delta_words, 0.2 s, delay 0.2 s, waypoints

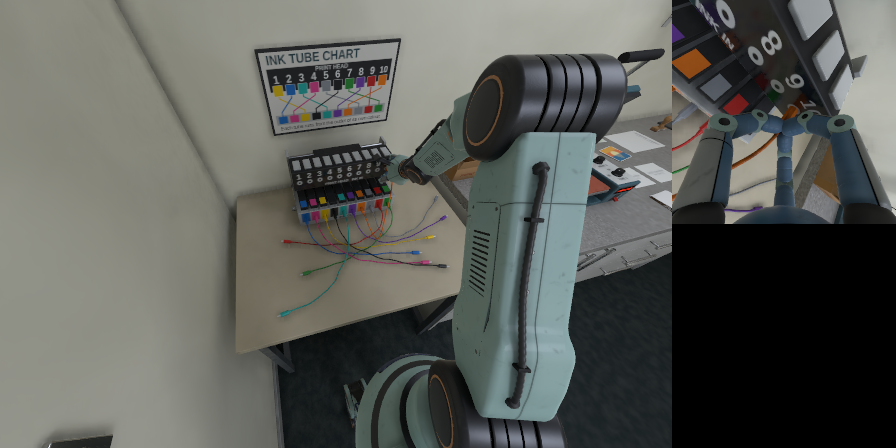R 193 539 669, -13 67 73, 80 -37 48, 1, tips 0 -9 133, 5 3 131, -8 6 133. Base. Head -14 52. Camera 1557, 0 78 62, 100 0 0

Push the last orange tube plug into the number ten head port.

R near 3 tipnear 1 ccw 1 close 1t500512492i489493491m515490487 B500500500 E497499
